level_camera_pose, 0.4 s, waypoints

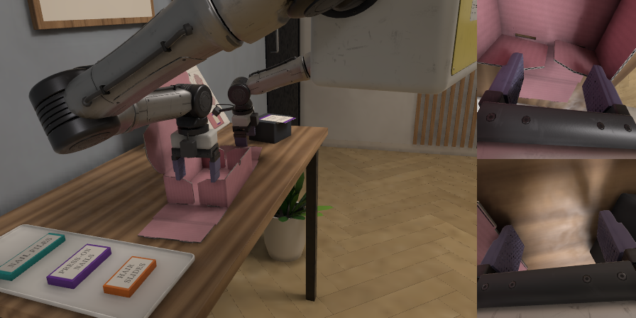R 4 395 1293, 6 98 19, 28 -19 94, 93. L -114 342 864, 0 100 0, 97 0 -26, 75. Base. Camera 1207, -2 34 94, 100 5 0
R501599573506598519528481594093 L471586466500600500597500474075 B500500500

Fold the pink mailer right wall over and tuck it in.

R498584564501600503528497596094 L471588465500600500597500474076
